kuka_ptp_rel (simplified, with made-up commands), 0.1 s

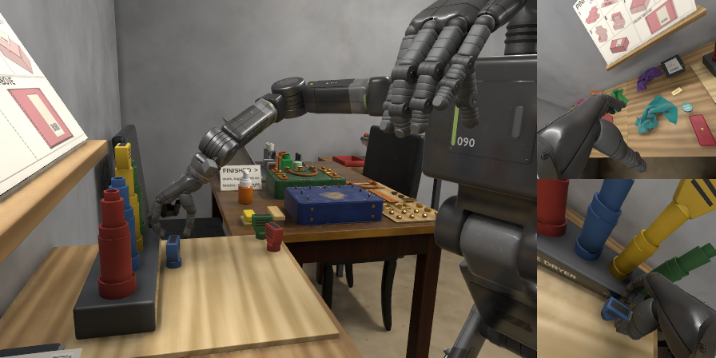R joints 87 71 -107 94 50 -50 69, 507 -466 98, 0 0 -100, 90 -44 0, 41, tips 15 19 124, 23 74 126, 7 75 125, -10 40 66, -21 39 59. L joints 99 41 -64 110 71 -102 61, 468 159 406, 0 0 -100, -100 0 0, 96, tips 15 12 123, 21 -106 124, 4 -106 125, -13 -107 122, -28 -104 102. Torso joints 335. Base. Camera 821 406 434, -54 -81 -22, -84 55 2

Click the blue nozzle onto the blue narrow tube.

R: PTP_REL {A1 -0.37, A2 -0.22, A3 -0.06, A4 -0.23, A5 -0.32, A6 0.17, A7 0.57}
R: GRIP(39.2)
R: SET_thumb({thumb_x -0.1, thumb_y 2.5, thumb_z 0.0})
R: SET_index({index_x 0.0, index_y -2.5, index_z 0.0})
R: SET_middle({middle_x 0.0, middle_y -2.5, middle_z 0.0})
